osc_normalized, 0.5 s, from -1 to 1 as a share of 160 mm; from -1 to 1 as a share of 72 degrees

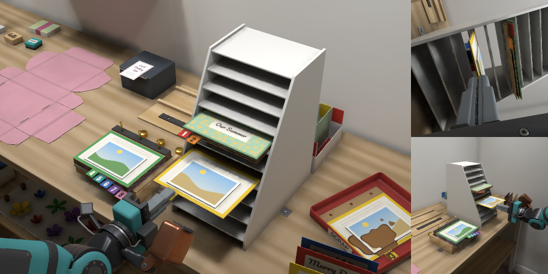R 632 -283 139, 98 -19 0, 0 0 100, 1. Base. Camera -3 -709 884, 69 37 -62, 46 -89 -2

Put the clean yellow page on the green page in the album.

[-0.265, 0.471, 0.004, 0.001, 0.000, 0.007, 1.00, 0.000, 0.000, 0.000]
